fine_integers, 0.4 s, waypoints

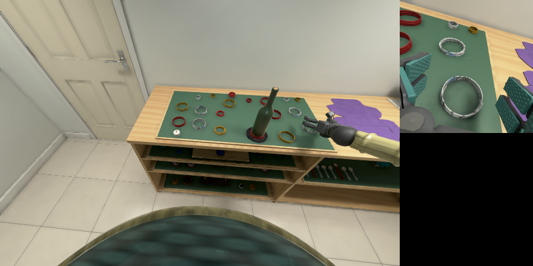R 812 -592 86, 88 -8 -46, -10 -100 0, 104. Base. Camera 129 5 688, 67 6 -74, 8 -100 0
81168,-59152,8578,26440,-1315,16006,10396,0,0,0

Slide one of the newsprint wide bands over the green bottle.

81878,-60330,8642,26365,-1543,15966,10397,-1,0,0
